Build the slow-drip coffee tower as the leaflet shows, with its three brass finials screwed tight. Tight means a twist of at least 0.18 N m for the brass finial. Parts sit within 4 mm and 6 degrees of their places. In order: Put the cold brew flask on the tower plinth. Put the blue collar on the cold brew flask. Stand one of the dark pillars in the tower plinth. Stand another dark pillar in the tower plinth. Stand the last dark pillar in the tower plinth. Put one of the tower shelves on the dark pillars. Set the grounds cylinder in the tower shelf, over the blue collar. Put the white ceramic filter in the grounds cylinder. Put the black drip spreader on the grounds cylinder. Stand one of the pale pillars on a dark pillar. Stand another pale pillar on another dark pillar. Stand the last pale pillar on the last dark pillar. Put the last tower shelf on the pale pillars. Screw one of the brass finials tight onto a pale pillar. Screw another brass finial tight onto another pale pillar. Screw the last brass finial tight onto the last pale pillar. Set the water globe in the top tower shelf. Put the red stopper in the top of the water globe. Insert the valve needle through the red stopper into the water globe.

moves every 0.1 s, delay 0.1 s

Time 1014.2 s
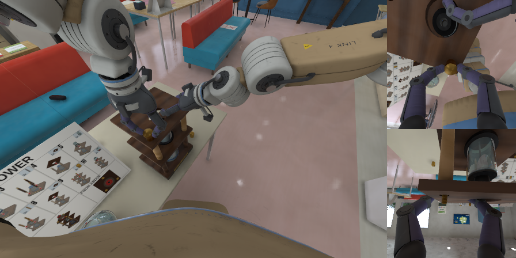C554 R480582336435562544444500417062t500460646i500538646e578519298 L469574301500600500596500472021t500518645i500480645e419481285 E504554

L499503498499557500500e503498498
L499503498500557500500
L499503498500556500500
L499501498500542500500
L499498498500520500500
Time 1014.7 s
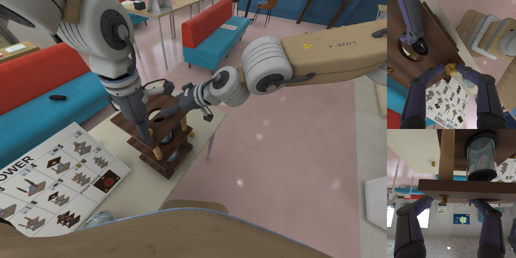C554 R480582336435562544444500417062t500460646i500538646e578519299 L468574301500600500530500404021t500518645i500480645e419479282 E504554

L500498498
L500498498i500530486
Lt500485495i500522492
Lt500490497i500514496
Lt500491497i500513496
Lt500496498i500506498
Lt500500499i500501500
Lt500502500i500498500
Lt500504500i500496500
Lt500507500i500494500
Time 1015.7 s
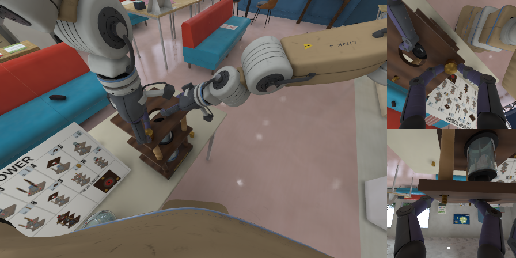C554 R480582336435562544444500417062t500460646i500538646e578519298 L468574301500600500521500402025t500520646i500478647e419479282 E504554

Lt500507500
Li500498500
hold
L501499499500485501500
L501499499500464501500e502501503
